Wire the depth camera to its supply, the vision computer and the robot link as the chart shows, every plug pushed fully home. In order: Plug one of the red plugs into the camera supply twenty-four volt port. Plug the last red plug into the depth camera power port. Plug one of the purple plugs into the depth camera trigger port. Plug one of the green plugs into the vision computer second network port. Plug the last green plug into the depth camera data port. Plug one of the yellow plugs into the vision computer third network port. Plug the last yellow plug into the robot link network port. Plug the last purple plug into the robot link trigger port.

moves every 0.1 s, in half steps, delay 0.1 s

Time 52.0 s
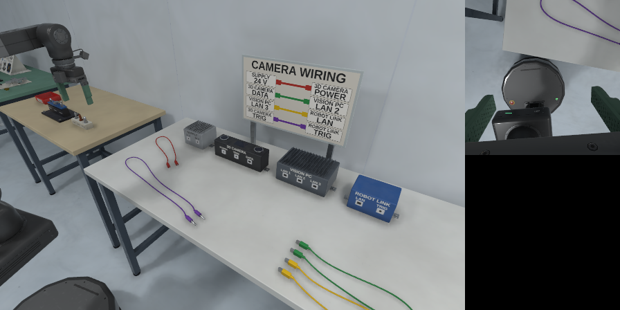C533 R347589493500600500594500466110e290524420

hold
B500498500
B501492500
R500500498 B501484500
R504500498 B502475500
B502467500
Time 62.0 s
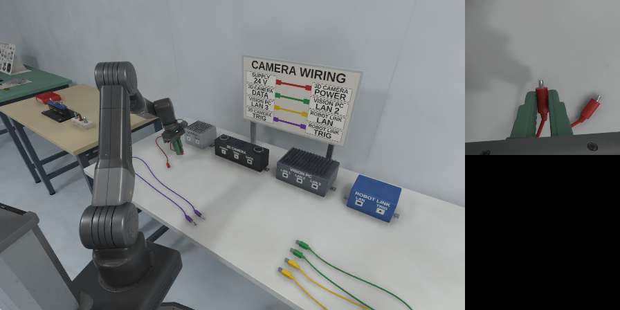C533 R431667523520598494471500404012e408556453

R515494524500426502500
R515494524500426502500
R515494524500426500500
R515496524502426500500
R515498522502428500500
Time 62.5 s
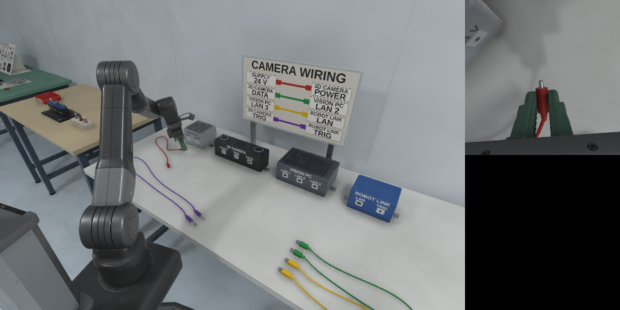C533 R435666531518598508540500408012e410555452

R513500520500432500500
R509500520500440500500
R511502520500452500500
R517504522500468500500
R521508529500482500500
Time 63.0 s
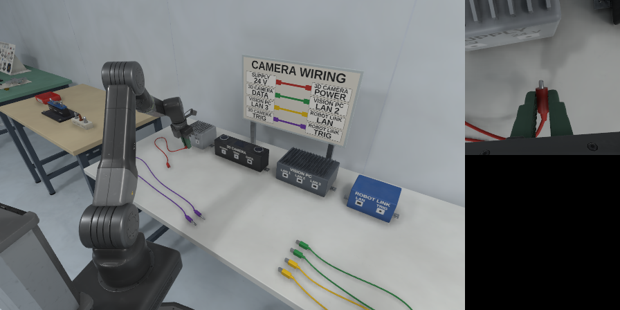C533 R439667537512598516579500439012e414557454

R517508524
R514506516
R508500508
hold
hold
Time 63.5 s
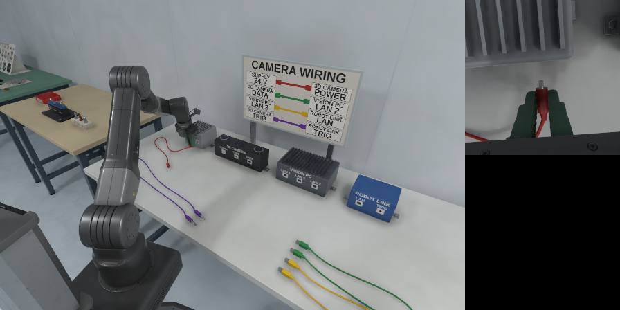C533 R442669541512598516581500441012e416560457

hold
R500498500
R502500506
R504500508
R504500508
R504500508500498502500
R506498508
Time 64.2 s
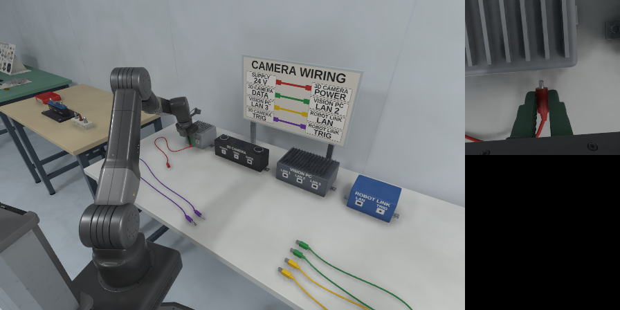C533 R442669544512598516581500441012e416562459

R506498506500500500500
R506498504
R506498506
R506498506
R506500506
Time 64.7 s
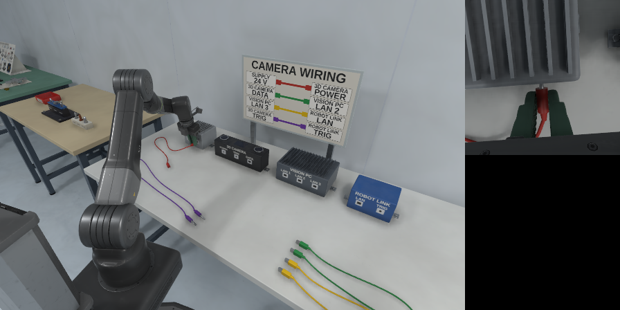C533 R444669546511598516581500442012e417564460

R506498506
R508500508
R508500508
R508500510
R510500512504500498500
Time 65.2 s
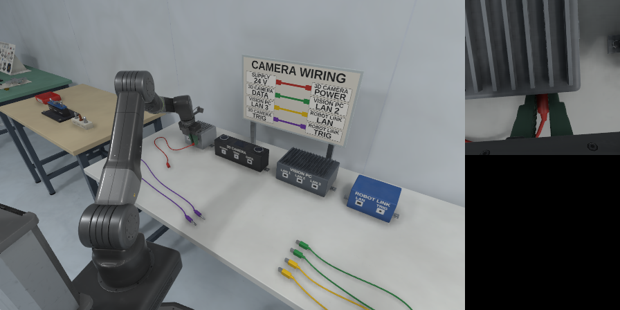C533 R445669547511598515581500442012e418565461

R512500514504500498500
hold
hold
R504500504
R502500500502500500500
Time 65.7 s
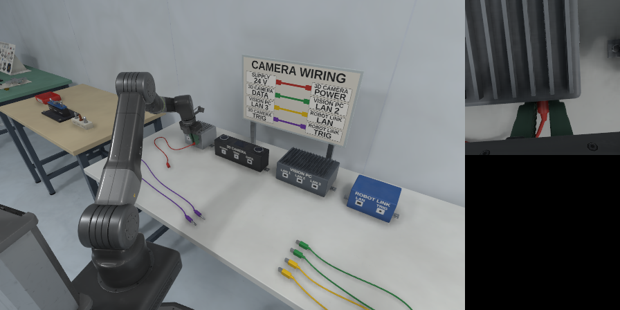C533 R446669548511598515581500442012e418566462

R500500500
hold
hold
R500498498
hold
hold
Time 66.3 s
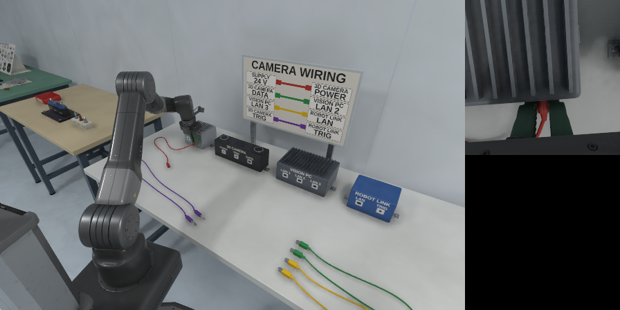C533 R446669548511598516581500442012e418565461

hold
R500498498500500500516
hold
hold
hold
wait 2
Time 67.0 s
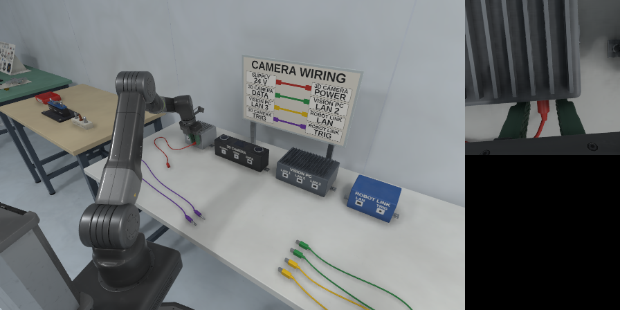C533 R446669548511598516581500442028e418565461

R500494496
R496478492
R490462486
R479452469500504500500
R469454457500514500500
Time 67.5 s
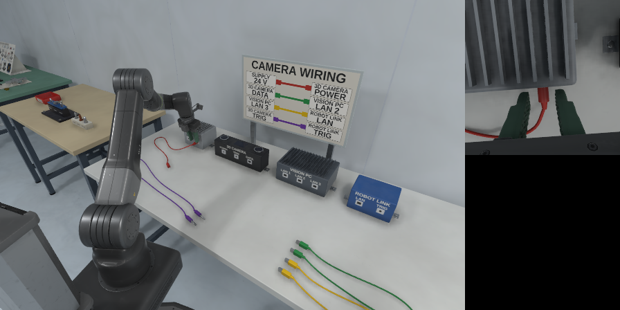C533 R443662545512598516580500441028e416560457

R467466457500536500500
R473482463500558500500
R475492467500570500500
R475496465500574500500
R473496465500576500500
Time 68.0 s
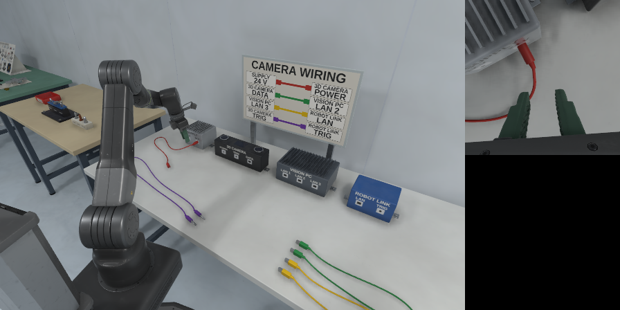C533 R435657535518598508539500408028e411554451

R471496465500576500500
R471500465500578500500
R471502467500578500500
R471502467498576500500
R471504467498576500500
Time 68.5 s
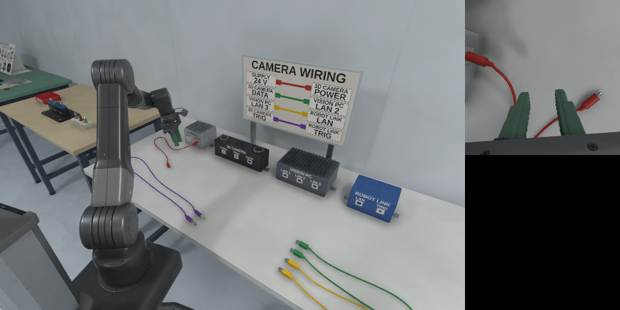C533 R427658526519598494468500405028e406554451

R469506467500576500500
R469508469500574500500
R471510473500570500500
R475512475500562500500
R477514475500548500500
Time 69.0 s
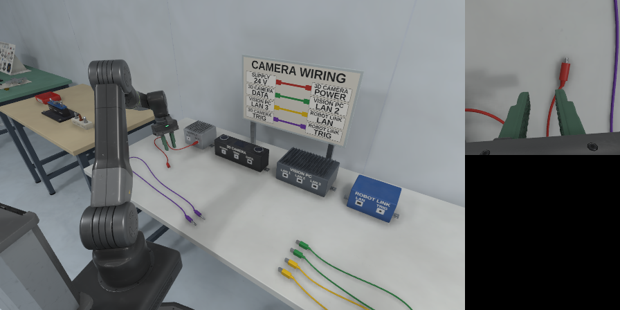C533 R419661519511598483416500446028e404554451

R479514475500536500500
R483514480500520500500
R486512486
R492506492
hold
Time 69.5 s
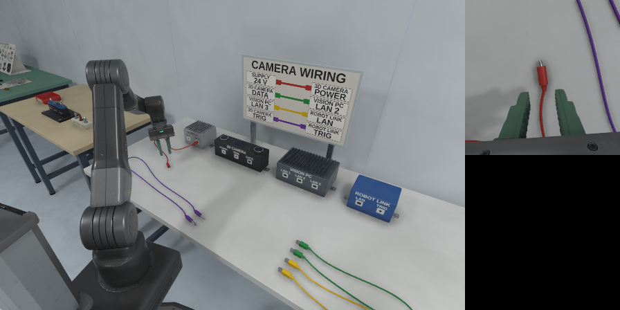C533 R414664515508598481408500461028e403554450

hold
R502500496
R506510488500498500500
R508522482500496500500
R511534480500494500500
R509542480500492500500
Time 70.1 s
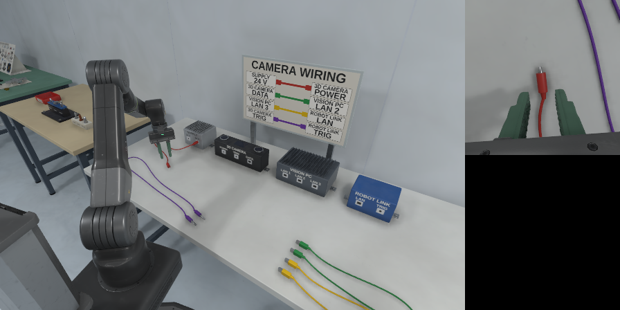C533 R416669512509598481409500458028e403554451

R506540486
R504532492
R502522496
R500512496
R500504498
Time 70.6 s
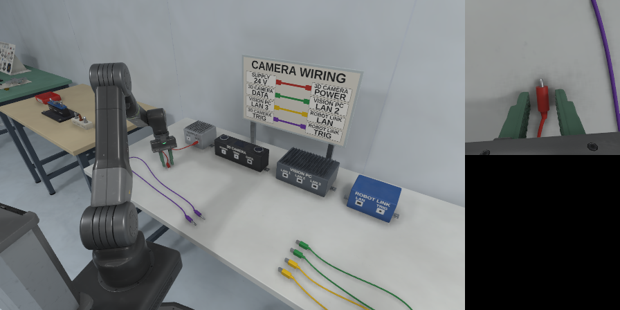C533 R416677510509598481410500456028e403557454

hold
hold
hold
R500498498500500500471
hold
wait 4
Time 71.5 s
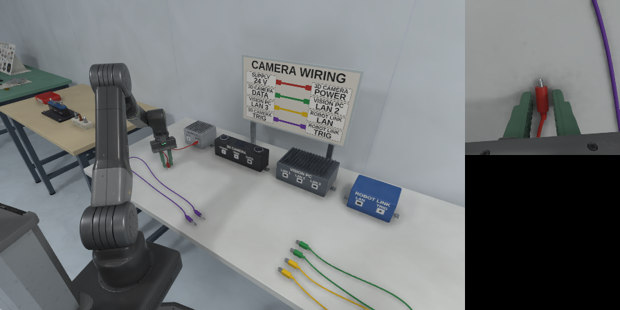C533 R416677510509598481410500456013e403557454

hold
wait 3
R504490496
R506472496
R516452496500488500500
R534440497500468500500
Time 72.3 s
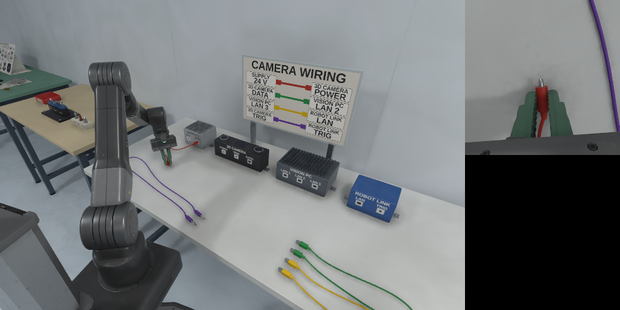C533 R418672510510598482412500453012e404554451

R550442495500450500500
R558456493500438502500
R560470494500430500500
R562478496502428500500
R564484494500428500500
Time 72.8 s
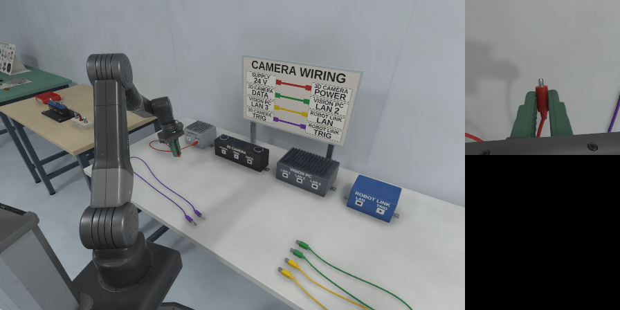C533 R433661509518598490452500412012e410547443

R566490494500428500500
R566494496500428500500
R564498496500428500500
R564502498502428500500
R564506500502428500500
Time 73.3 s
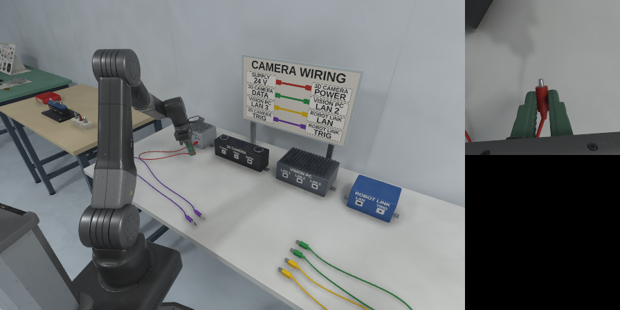C533 R451660509519598504519500402012e418544439

R562510502500428500500
R560512504500428500500
R560514510500432500500
R558516513500440500500
R553520521500456500500
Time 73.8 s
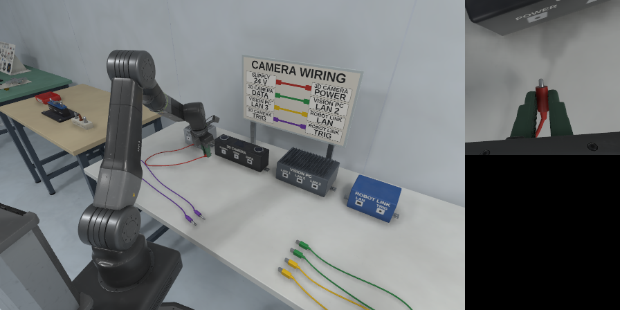C533 R468664511513598515574500433012e428546440

R547522527500476500500
R537518527
R523512521500498498500
R512504510
hold
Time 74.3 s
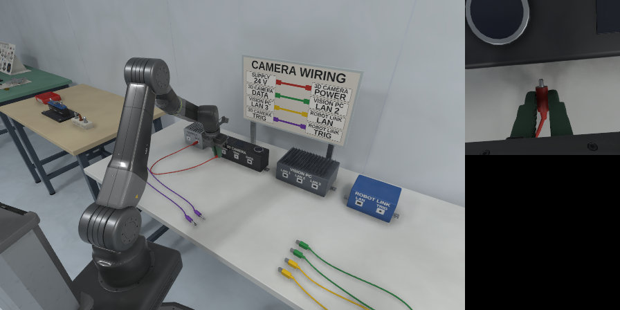C533 R477669517512598516581500441012e434552446

hold
R498500498
hold
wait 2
R498498500
hold
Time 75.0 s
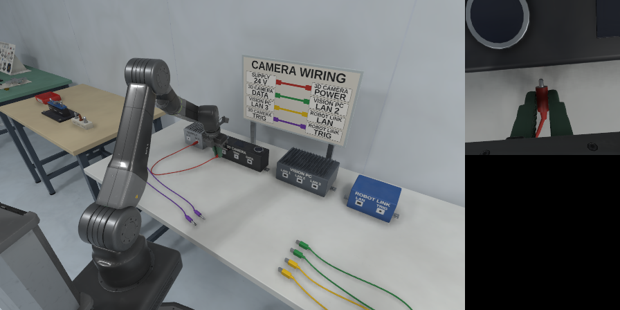C533 R477669517512598516581500441012e434553446

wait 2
R500500500
R504500502
R506502504
R506500506
R506498508
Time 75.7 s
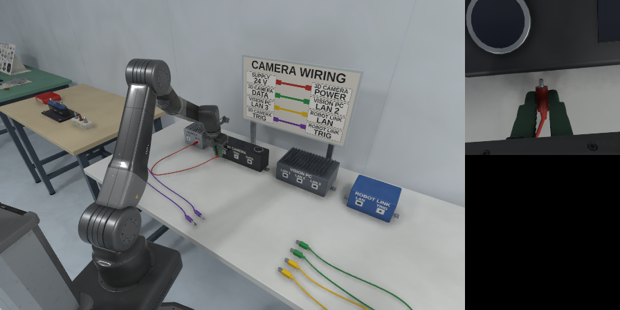C533 R478669518512598515581500441012e434554447

R506498506
R506498506
R506498506
R506498506
R506498506
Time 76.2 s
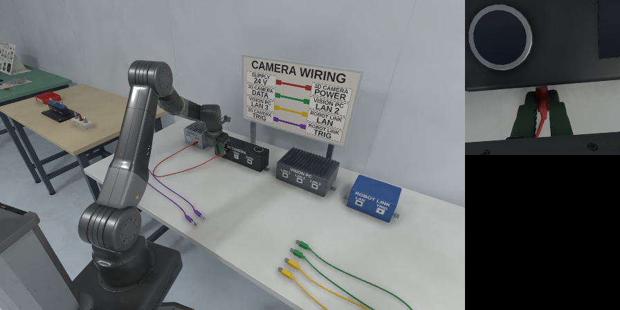C533 R479669521512598515581500441012e435555449

R506500508502500500500
R506500508
R508500512
R510500512
R510500514
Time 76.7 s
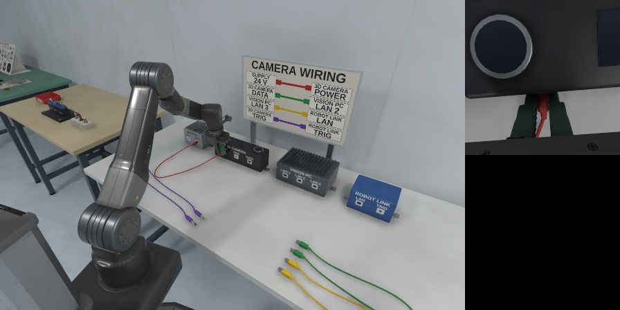C533 R480669522511598515581500441012e436556450

hold
hold
R502500502
R500500500
hold
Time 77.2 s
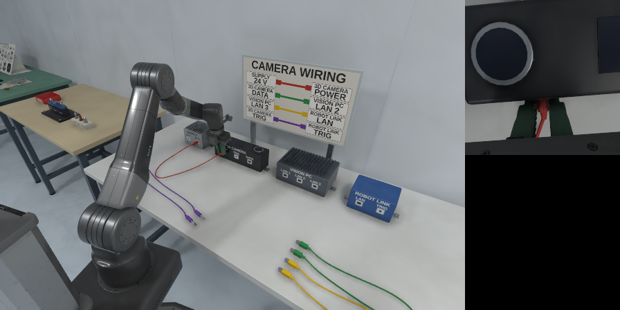C533 R480669522511598516581500441012e436556450

R500500500500500500500
hold
hold
R500498498
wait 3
R500498498500500500516
hold
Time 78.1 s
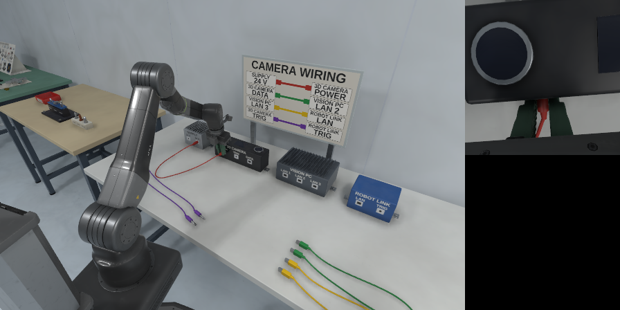C533 R480669522511598516581500441012e436556449

hold
hold
R498496498
R494482494
R490464484
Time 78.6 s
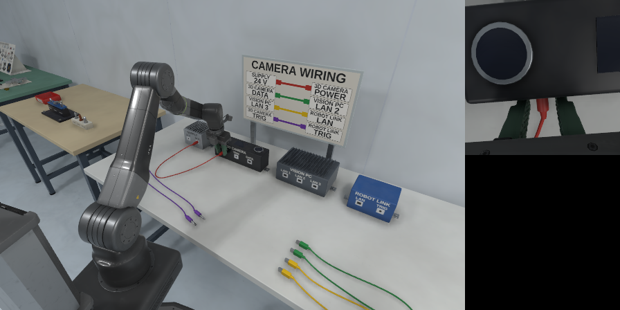C533 R480668522511598516581500441028e436555449

R479452453500504500500
R468450425500512500500
R464464409500532500500
R470482407500552500500
R476492407500564500500
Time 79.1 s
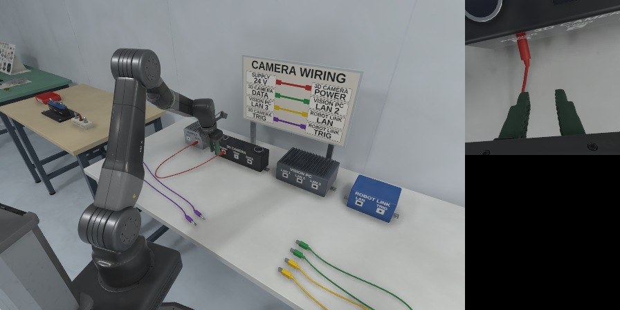C533 R473658503515598513565500424028e429542433

R478496409500568500500
R480498407500568500500
R480500407498568500500
R480500407498568500500
R480502409500568500500
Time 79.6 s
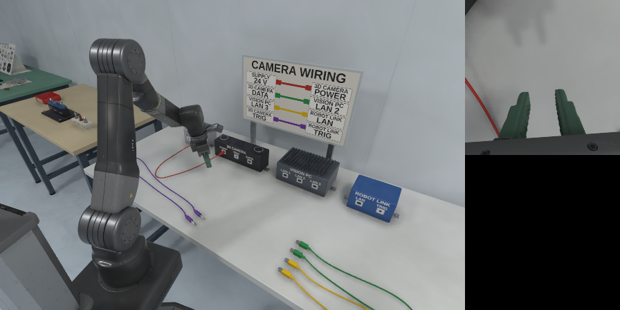C533 R467658478520598501506500400028e424534421

R482504410500568500500
R482506408498568500500
R480508407498568500500
R480508409498566498500
R480512415498560498500
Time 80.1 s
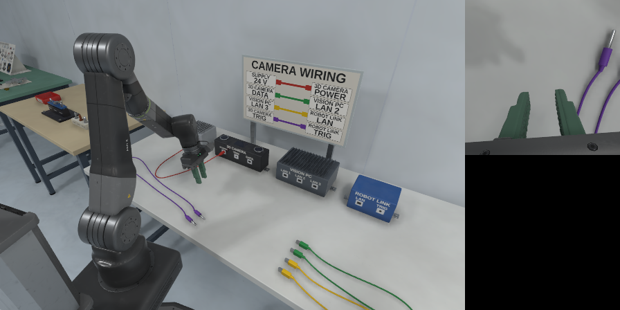C533 R462660453517598489445500416028e422530411

R482514422500552500500
R484516430500536500500
R486516440500518500500
R489512456500508500500
R493508472
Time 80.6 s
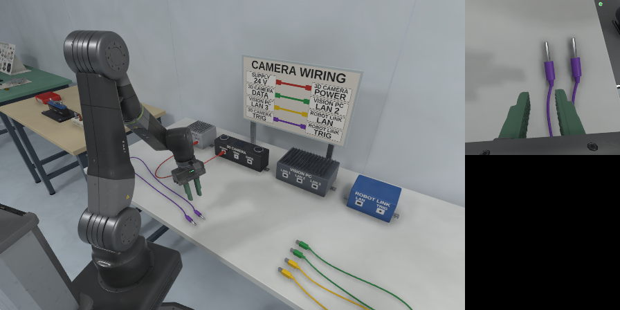C533 R458664436514598485423501436028e421528406

R496504488
hold
R500500500
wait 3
R500500500
hold
R500500500
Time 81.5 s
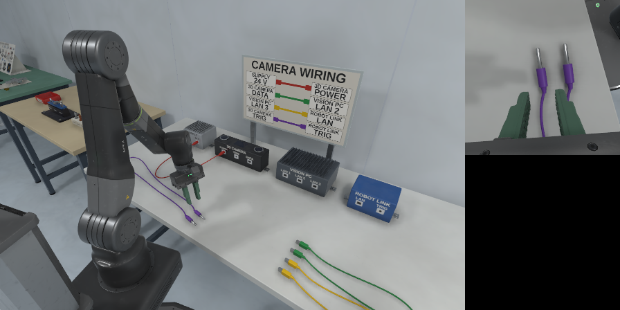C533 R458664434513598484423500436028e421528406

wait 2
R504510494500496500500
R510524488500494500500
R512536484500492500500
R510542486500492500500
R506538490500494500500
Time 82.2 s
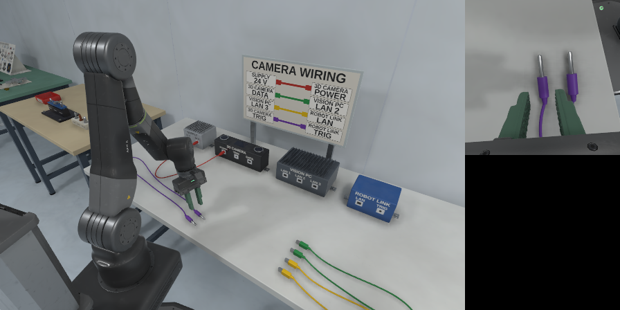C533 R460672432514598485427500432028e425531413

R502532494
R500522498500500500500
R500514500
hold
hold
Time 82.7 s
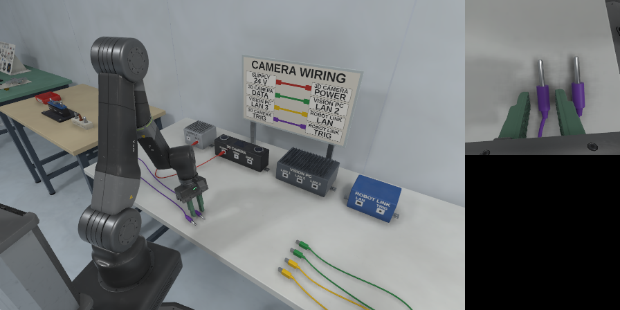C533 R461677431514598485428500431028e428534419

R498500498
hold
R500500500500500500471
hold
hold
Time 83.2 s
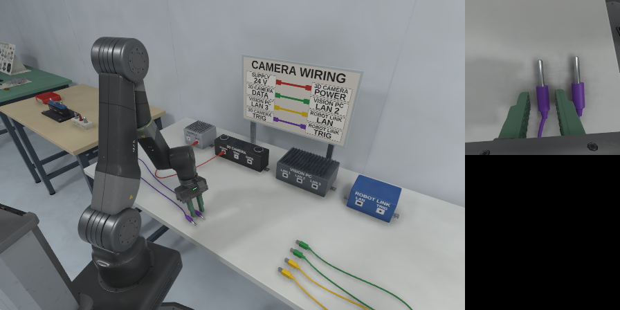C533 R461677431514598485428500431028e428534419

hold
hold
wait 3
R500496498
R500482502
R504466508500498500500
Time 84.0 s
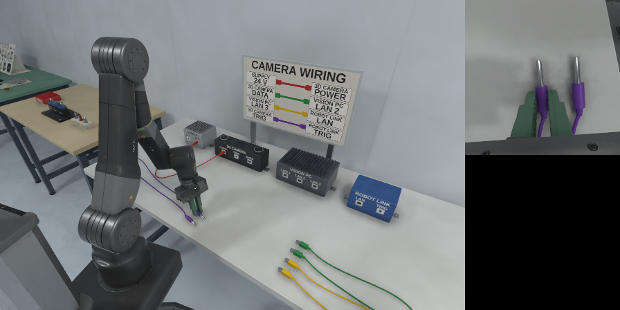C533 R461677431514598485428500431012e428533417

R513450528500486500500
R523442549500470500500
R526450563500454500500
R528462569500442500500
R530474571500436500500
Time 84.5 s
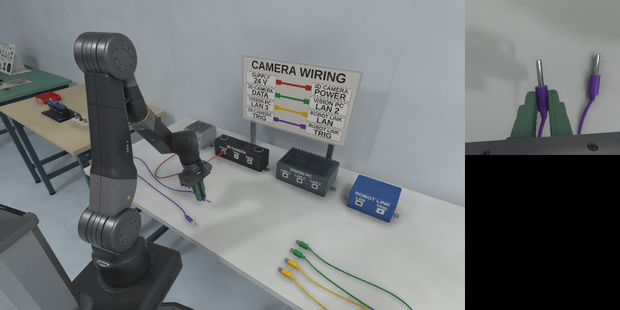C533 R466664443517598489449500414012e424530410

R530480573500436500500
R528484575502436500500
R528488577502436500500
R526494577500436500500
R524500577500436500500
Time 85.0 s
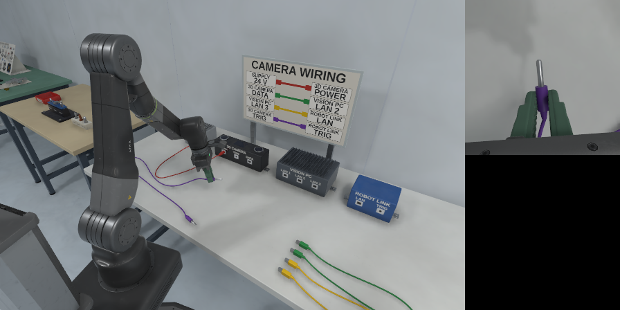C533 R474659464520598501508500400012e427533416

R522504577502436500500
R522508577502436500500
R522512575502436500500
R522516573500438500500
R524520569500446500500
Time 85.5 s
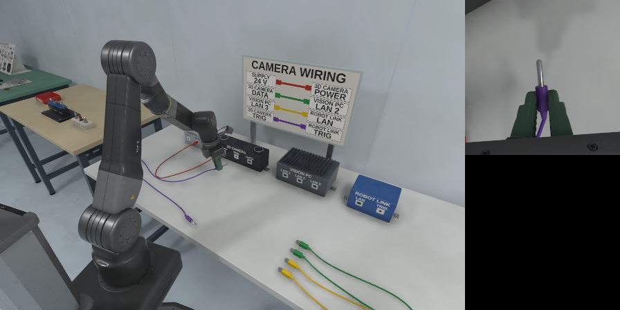C533 R480662485515598513563500422012e433539427

R524522565502458500500
R525522555502476500500
R525518543
R519514531
R512508518
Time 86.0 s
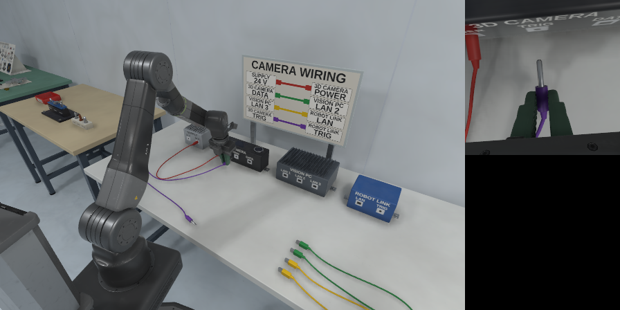C533 R487668501511598516581501441012e440548438

R504502508
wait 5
R498498498
hold
hold
hold
R502498498
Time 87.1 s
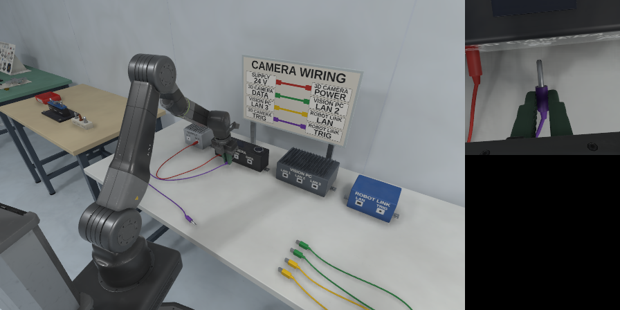C533 R488669502511598517581501441012e440548439

R504502500498498500500
R506504502496500502500
R506502506
R506500506500500500500
R506498506
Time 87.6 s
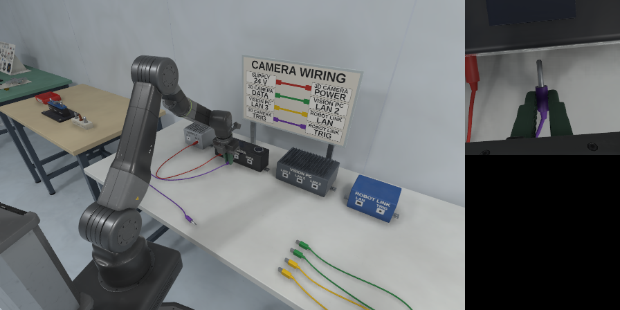C533 R490669504511598515581500441012e441550441

R506498506
R506498506
R504498506
R504498508
R506498508
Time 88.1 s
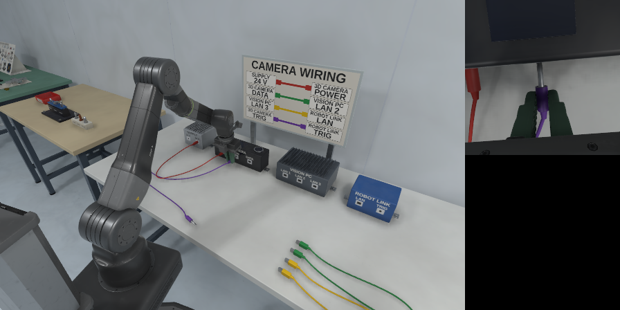C533 R491669506511598515581500441012e442551442

R506498508
R506500508
R506498508
R506498508
R506500508
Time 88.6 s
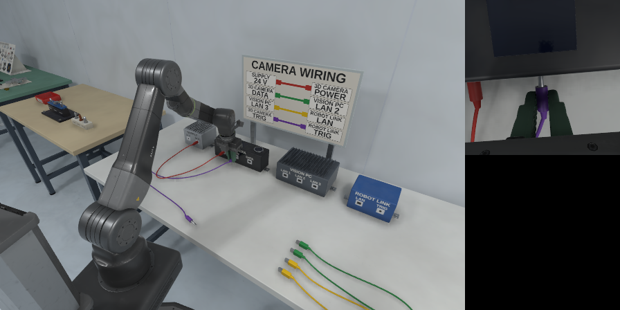C533 R493669508510598514581500441012e443553443

R508500510
R506500508
R508500510
R508500512
R510500514
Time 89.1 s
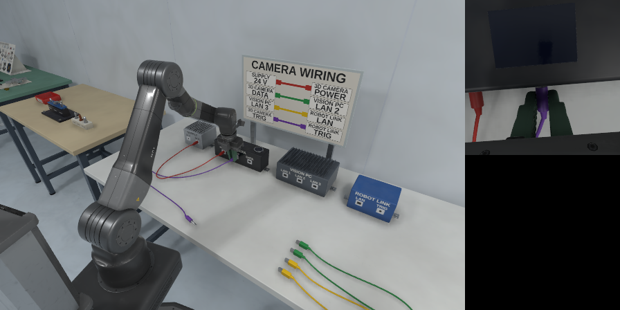C533 R494669509510599514581500441012e444554444

R512500516504500498500
R510500514
R508500510
R504500506
R502500502
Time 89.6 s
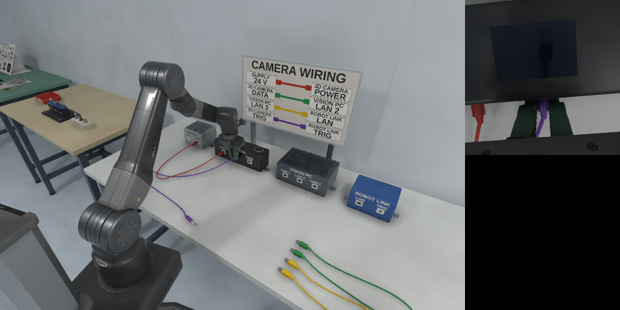C533 R496669511510598515581500441012e444555445

R498500498
R498500498500500500500
hold
hold
R498500498500500500516
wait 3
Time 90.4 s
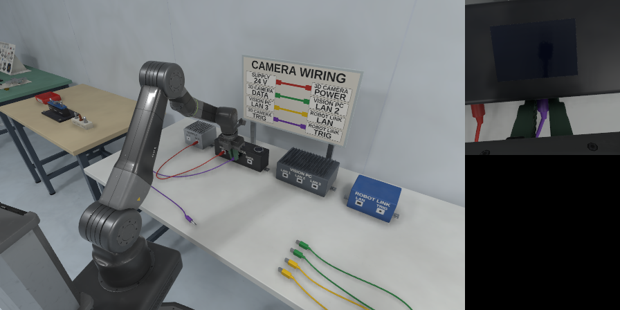C533 R496669511511598515581500441012e444555445

hold
hold
R500496498
R496482494
R494464486
